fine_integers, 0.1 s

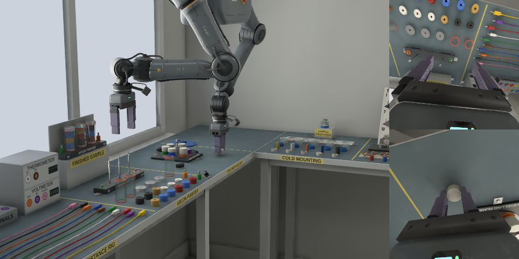R 129 -354 28, 0 0 -100, 2 100 0, 34. L 200 350 247, 0 0 -100, 0 100 0, 94. Base. Camera -930 2206 662, 41 -89 -19, -91 -42 -1
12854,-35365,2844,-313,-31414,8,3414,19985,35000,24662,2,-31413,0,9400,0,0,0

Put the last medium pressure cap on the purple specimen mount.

14648,-34065,4439,-2663,-31313,12,0,20043,34990,24668,6,-31420,3,9400,-18,-7,0
